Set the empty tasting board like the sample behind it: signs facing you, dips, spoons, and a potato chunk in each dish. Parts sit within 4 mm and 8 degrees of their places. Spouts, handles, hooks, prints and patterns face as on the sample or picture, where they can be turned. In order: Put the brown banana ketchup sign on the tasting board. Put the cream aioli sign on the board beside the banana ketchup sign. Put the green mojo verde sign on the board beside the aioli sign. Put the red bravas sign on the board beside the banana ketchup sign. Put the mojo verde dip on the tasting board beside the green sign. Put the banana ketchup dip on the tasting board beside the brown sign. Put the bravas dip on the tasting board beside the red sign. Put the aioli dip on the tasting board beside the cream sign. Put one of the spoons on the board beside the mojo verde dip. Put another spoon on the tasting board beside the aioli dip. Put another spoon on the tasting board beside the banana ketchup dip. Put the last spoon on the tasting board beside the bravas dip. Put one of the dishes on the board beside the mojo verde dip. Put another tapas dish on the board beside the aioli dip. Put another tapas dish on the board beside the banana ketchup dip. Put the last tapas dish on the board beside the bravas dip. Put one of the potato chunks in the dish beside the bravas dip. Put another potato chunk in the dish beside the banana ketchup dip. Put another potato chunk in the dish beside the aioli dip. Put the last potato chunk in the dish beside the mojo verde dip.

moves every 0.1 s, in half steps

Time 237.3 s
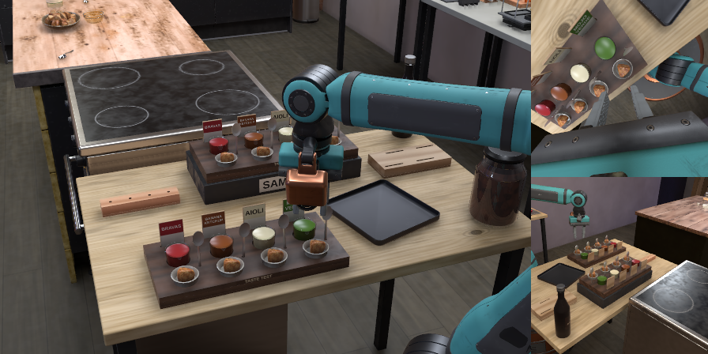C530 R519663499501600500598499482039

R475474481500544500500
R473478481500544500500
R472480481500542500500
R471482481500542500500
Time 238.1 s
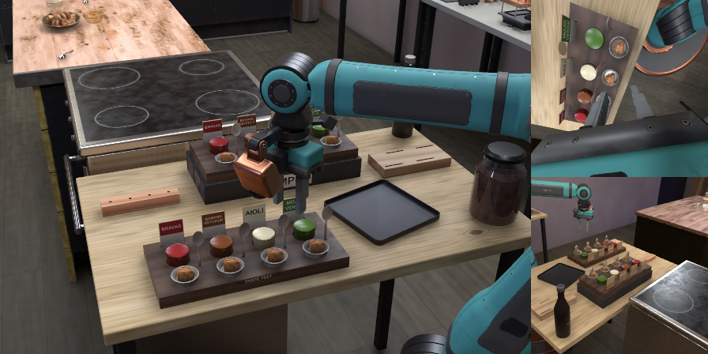C530 R509655492500600500574500433051

R470482481500542500540
R472482480500542500540
R472482480499542501530
R472482478499542502500
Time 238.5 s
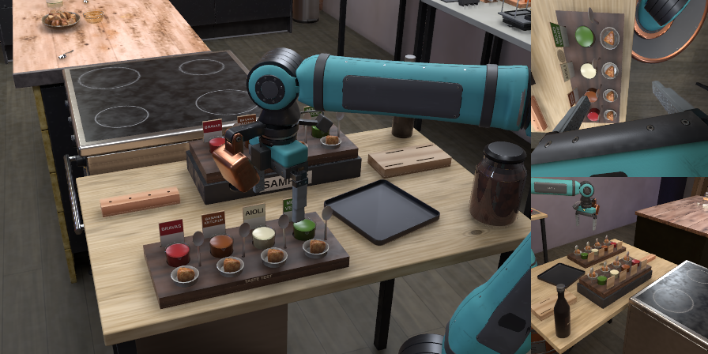C530 R504652488500600500554500416110

R471482478500544500500
R471482478500544500500
R472482480500542500500
R473480480500542500500
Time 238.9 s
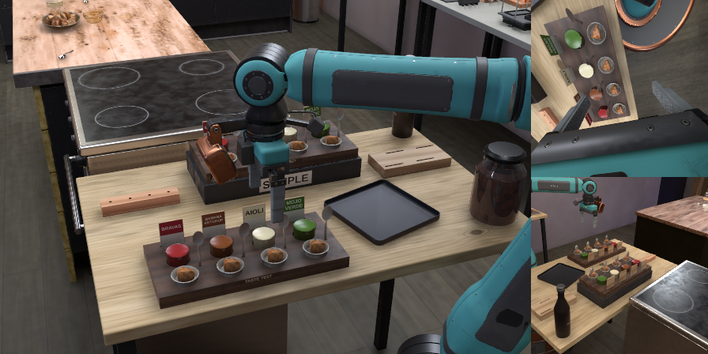C530 R499649485500600500528500404110

R473482479500542500500
R471482478500544500500
R471480478500542500500
R469478476500542500500
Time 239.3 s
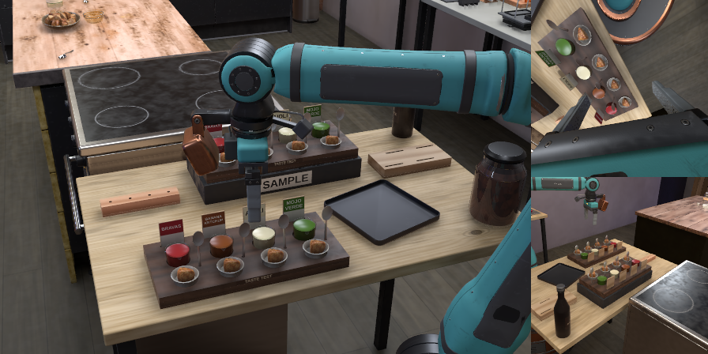C530 R494646481501600500501500400110

R467478476500538500500
R468480477500528502500
R474484480
R484488486500506502500
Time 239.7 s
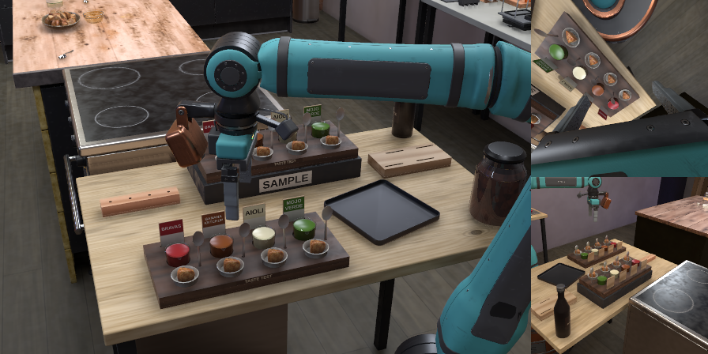C530 R488643478500600500486500401110

hold
hold
hold
hold
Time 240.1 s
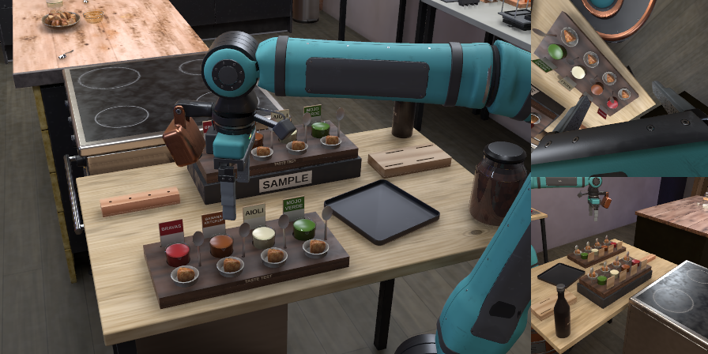C530 R488642477500600500485500401110

hold
hold
hold
hold
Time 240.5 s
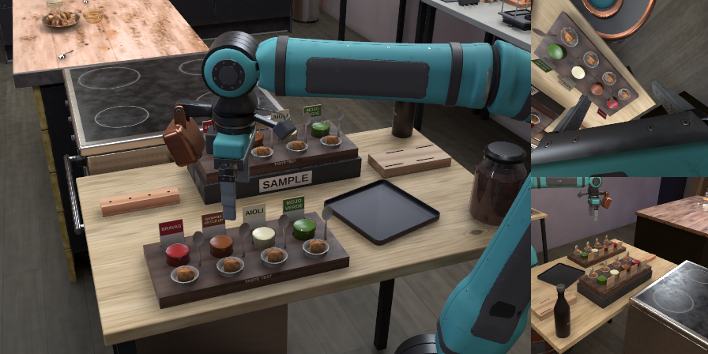C530 R488642477500600500485500401110

done
